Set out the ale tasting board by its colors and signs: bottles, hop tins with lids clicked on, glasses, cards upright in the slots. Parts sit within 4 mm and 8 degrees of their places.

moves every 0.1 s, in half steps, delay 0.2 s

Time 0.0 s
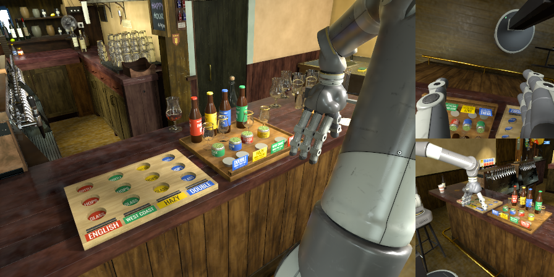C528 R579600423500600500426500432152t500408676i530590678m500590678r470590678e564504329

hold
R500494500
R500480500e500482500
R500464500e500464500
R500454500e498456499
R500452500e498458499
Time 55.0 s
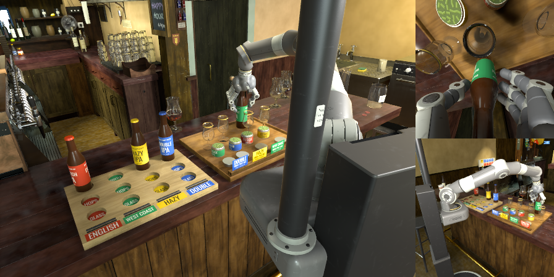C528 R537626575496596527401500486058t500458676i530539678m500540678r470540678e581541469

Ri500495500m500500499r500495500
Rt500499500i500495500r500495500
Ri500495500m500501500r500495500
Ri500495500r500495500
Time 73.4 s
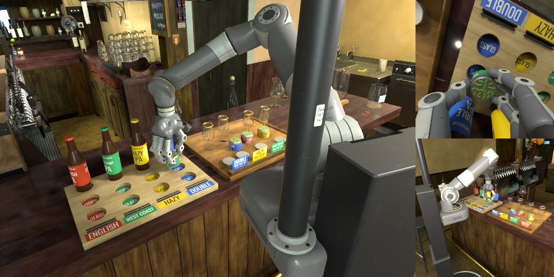C528 R457638470500600500442500418050t500460675i530514680m500534678r470520677e547525460

R410502439501498503500
R411502441499498502500
R411502441
R416502444502498501500
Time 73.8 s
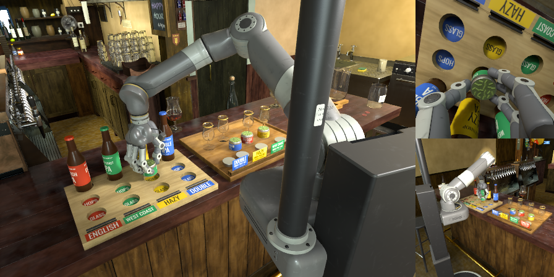C528 R437639457500600500443500418050t500460675i530514680m500534678r470520677e529530457

R425502449502496501500e438528473
R450510466
R476520486499500502500
R493514496
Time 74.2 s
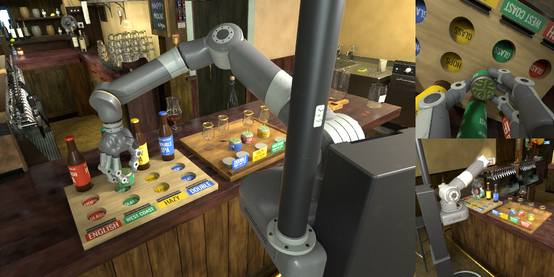C528 R419640445501600500445501416050t500460675i530514680m500534678r470520677e512536451

hold
hold
hold
hold
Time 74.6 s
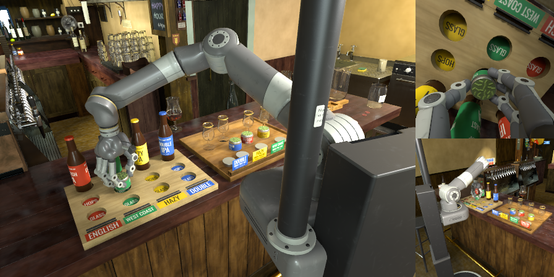C528 R417642444500600500445500417050t500460675i530514680m500534678r470520677e509539450

R500502500497500501500
R499504497496500500500
R499510497496500498500
R499516497
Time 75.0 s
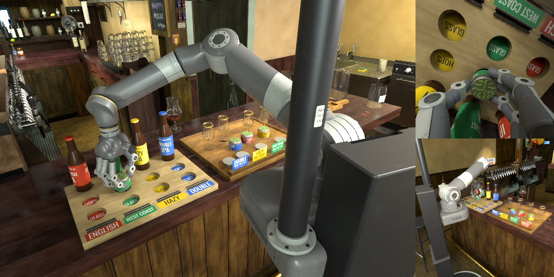C528 R417642444500600499445499417050t500460675i530514680m500534678r470520677e510539450

R500520500
R502518501
hold
hold
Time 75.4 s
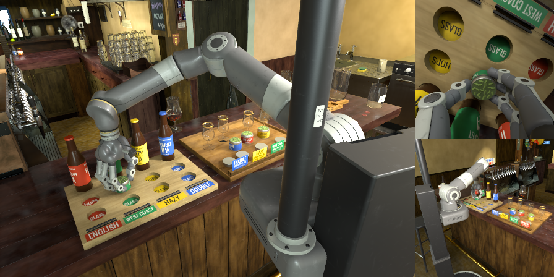C528 R417646443501600498445499417050t500460675i530514680m500534678r470520677e508541451

hold
Rt500521495i500485494m500490498r500492498
Rt500507499i500495498m500497499r500497499
Rt500499500i500501500m500501500r500501500
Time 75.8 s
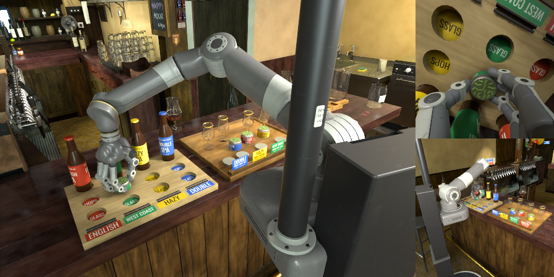C528 R417647443501600498445498417050t500460675i530514680m500534678r470520677e508542451

Rt500498500i500502500m500502500r500502500
Rt500497500i500503500m500503500r500503500
Rt500496500i500504500m500504500r500504500
Rt500487500i500517498m500512500r500522500
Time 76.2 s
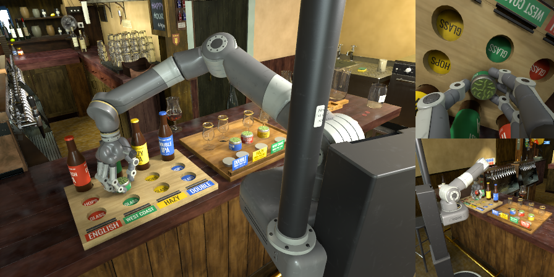C528 R417647443501600498445498417055t500458676i530516680m500536678r470522677e508542451

R500496500t500490500i500527497r500526500
R500480500t500495500i500525498m500506500r500523500
R504464502t500502500i500517499m500499500r500508500
R518454509500504500500t500505500i500506500m500498500r500500501
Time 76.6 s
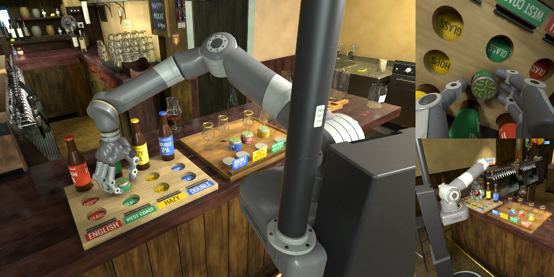C528 R417646443501600498445498417074t500448676i530535678m500546678r470542678e508542451

R537456519500508500500t500505500r500497500
R564472533500514500500i500500501e559466521
R584488542500518500500e573468528
R593496547500520500500r500499500e579466525
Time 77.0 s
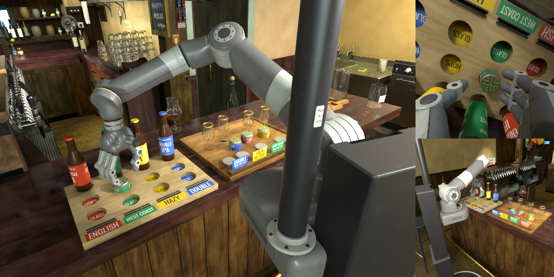C528 R422637446500600498441498419069t500452676i530545677m500545678r470546678e513535451

R595498548501522498500i500499500e580468520
R593498547501520498500
R591498546498520499500
R593498547498520499500
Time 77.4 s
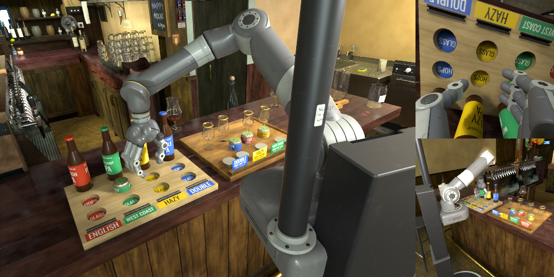C528 R443636457500600499429499430068t500453676i530545678m500545678r470544678e531527456

R595496548501520498500e576476500
R593496547501522498500e575480498
R591498546501522498500e572480494
R593498547501520498500
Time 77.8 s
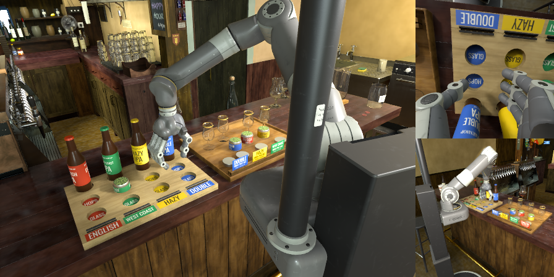C528 R461636466500600499420499440068t500453676i530545678m500545678r470544678e549521457

R593498547500520500500
R593498547500520500500
R593498547499520497500
R592496549499520497500e559490485
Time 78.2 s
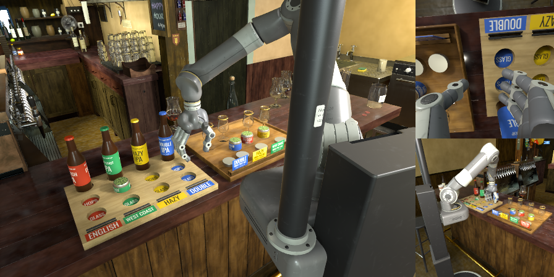C528 R484635478499600499410499456068t500453676i530545678m500545678r470544678e565516455

R589498550501522498500e561494486
R586498555501522498500
R582498564500522500500
R569496575500522500500
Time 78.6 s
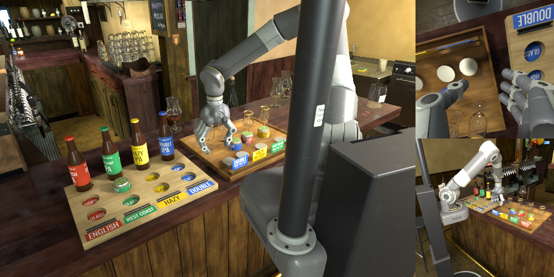C528 R505634489500600499404500471068t500453676i530545678m500545678r470544678e579514452

R560498582501520498500
R546498586501520498500
R533500582501518498500e503528524
R519508559501512498500
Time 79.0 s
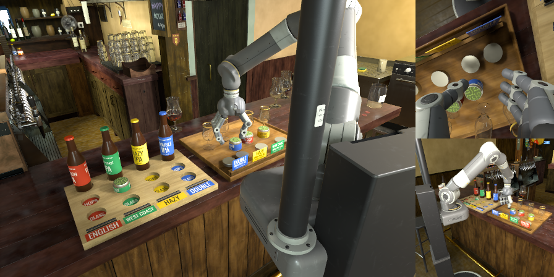C528 R520634506500600499401499487068t500453676i530544678m500545678r470544678e586515451

R511514535503508499500
R504508515
hold
hold
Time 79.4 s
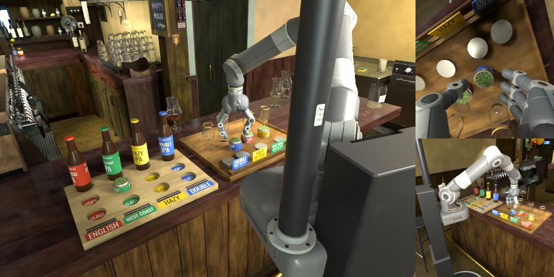C528 R524636518500600500400500496068t500453676i530544678m500545678r470544678e587521456

hold
hold
R500514500
R499528502
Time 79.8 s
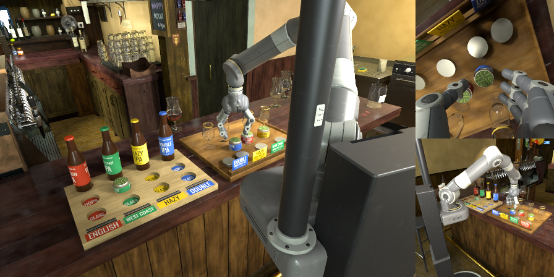C528 R524636518500600500400500495068t500453676i530544678m500545678r470544678e586521456

R499542502
R499546502t500503500i500497500m500497500r500497500
R502542501t500505500
R502530501t500503500m500497500
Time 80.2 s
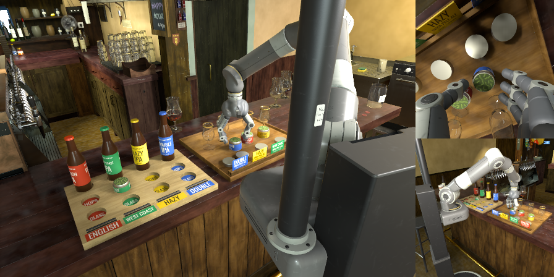C528 R524643518500600500400500495068t500453676i530544678m500545678r470544678e586524458

Rt500507500i500496500m500497500r500497500
R499504497t500501500i500499500m500499500r500499500
hold
R500500500t500498500
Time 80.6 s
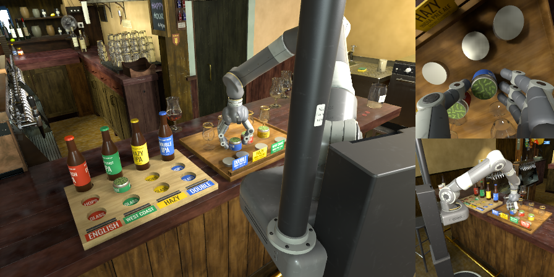C528 R524648518500600500400500495060t500458676i530541678m500541678r470541678e585527460

hold
hold
R500498500t500505500i500495500m500495500r500495500
hold
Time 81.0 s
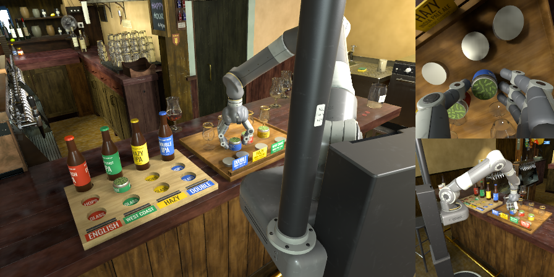C528 R524648518500600500400500495061t500457676i530541678m500541678r470541678e585527460

Ri500495500m500495500
Rt500501500i500495500m500499500r500495500
Ri500495500r500495500
Rt500499500i500495500
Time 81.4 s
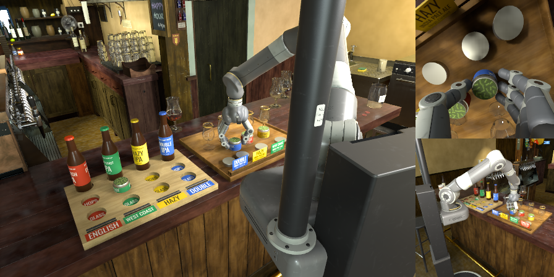C528 R524648518500600500400500495054t500460676i530536678m500538678r470536678e585527460

Ri500495500r500495500
Ri500495500r500495500
Ri500495500
Ri500495500r500496500
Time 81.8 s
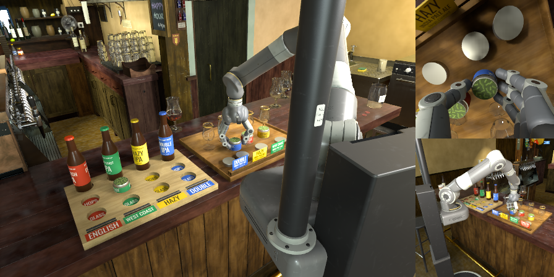C528 R524648518500600500400500495055t500459676i530530678m500538678r470531678e585527460

Ri500495500r500496500
Ri500495500r500496500
Ri500495500r500496500
Ri500495500r500496500
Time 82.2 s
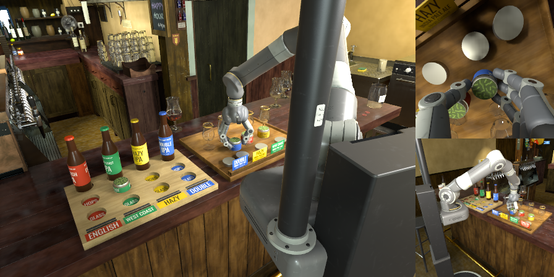C528 R524648518500600500400500495055t500459676i530525678m500538678r470526678e585527460

Ri500499500r500496500
Rr500496500
Rr500495500
Rt500505499i500496499m500497500r500499500
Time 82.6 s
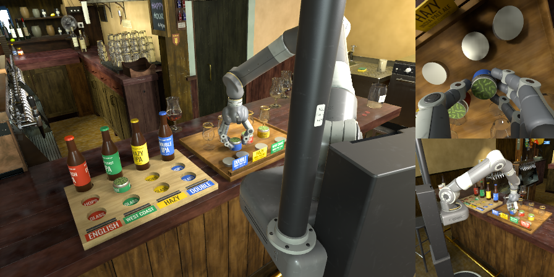C528 R524648518500600500400500495056t500459676i530522679m500538678r470522678e585527460

Rt500516496i500491497m500492498r500494497
Rt500526493i500486495m500487497r500489496
Rt500528492i500486495m500486497r500487495
Ri500485495m500486497r500486495
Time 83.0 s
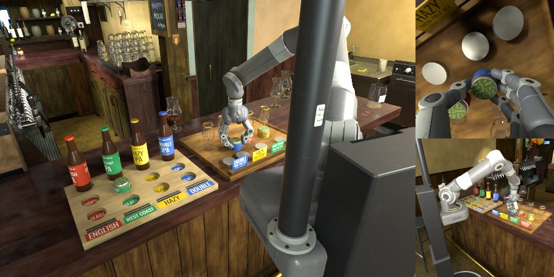C528 R524648518500600500400500495052t500461675i530521678m500536678r470521678e585527460

Rm500485497
hold
hold
R500482500
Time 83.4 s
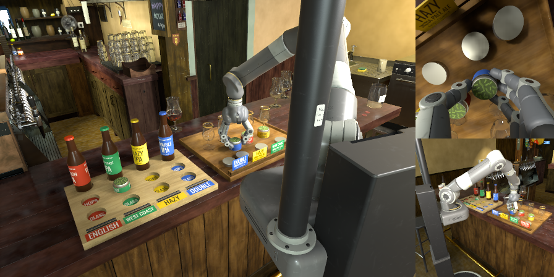C528 R524648518500600500400500495051t500462675i530520678m500536678r470520678e585527460

R500464500e507488490
R498456495
R496456487500498500500
R489466472498490499500
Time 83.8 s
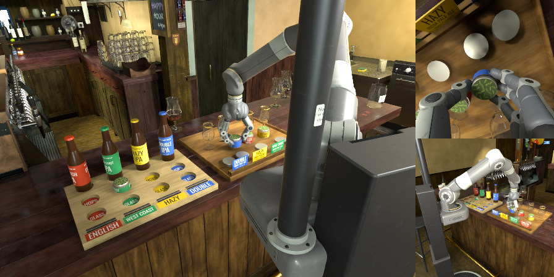C528 R524643518500600500400500495050t500462675i530520678m500536678r470520678e586525459

R479482458498480499500
R459496443500472500500
R439502435500468500500
R423502436500470500500e469496504
